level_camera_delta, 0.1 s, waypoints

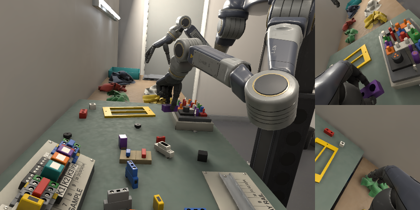R 14 104 1191, 0 100 0, -100 0 -6, 96, tips 15 -12 123, 21 106 124, 4 106 125, -13 107 122, -28 104 102. L 66 225 789, 0 100 -1, 36 -1 -93, 11, tips 15 -30 124, 15 -66 125, 7 -45 63, -10 -43 56, -22 -41 51. Base. Camera 1179, 2 28 96, 100 -8 0

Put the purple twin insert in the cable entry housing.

R500500501500500500500 L514497511501527500489t502480493i503522493m500501501r500501500l501501501 B500500500
